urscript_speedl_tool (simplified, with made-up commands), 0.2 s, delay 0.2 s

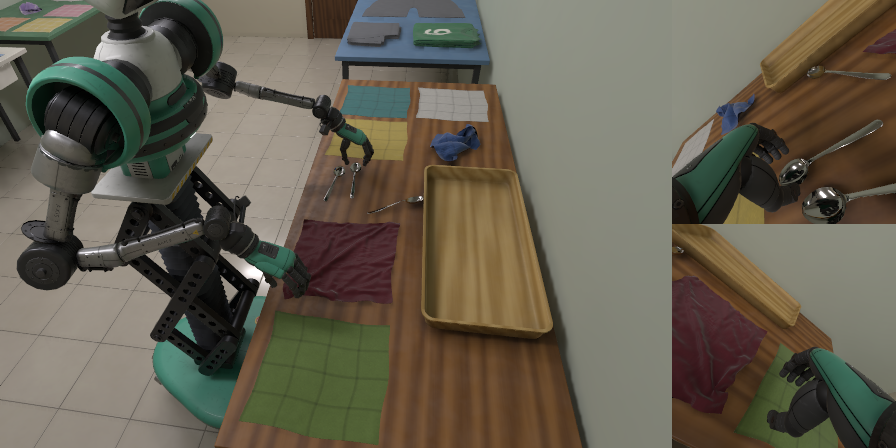R -137 778 685, 9 100 -1, 98 -9 -15, 50, tips 15 14 124, 21 79 125, 4 79 125, -13 80 122, -28 81 110. L 39 859 1295, 2 100 0, -99 2 10, 44, tips 15 -17 124, 21 -77 125, 4 -77 125, -13 -77 121, -28 -79 109. Base. Camera 1680, -2 66 75, 100 3 0

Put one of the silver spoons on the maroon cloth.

right: speedl(in_tool([0.000, 0.000, 0.000, 0.00, 0.00, 0.00]), a=5)
right: rq_move(123)
right: set_thumb([0.000, 0.000, 0.000])
right: set_index([0.000, 0.000, 0.000])
right: set_middle([0.000, 0.000, 0.000])
right: set_ring([0.000, 0.000, 0.000])
right: set_little([0.000, 0.000, 0.000])
left: speedl(in_tool([0.000, -0.001, 0.020, 0.00, 0.00, 0.00]), a=5)
left: rq_move(132)
left: set_thumb([0.000, 0.000, 0.000])
left: set_index([0.000, 0.000, 0.000])
left: set_middle([0.000, 0.000, 0.000])
left: set_ring([0.000, 0.000, 0.000])
left: set_little([0.000, 0.000, 0.000])
set_base([0.000, 0.000, 0.00])
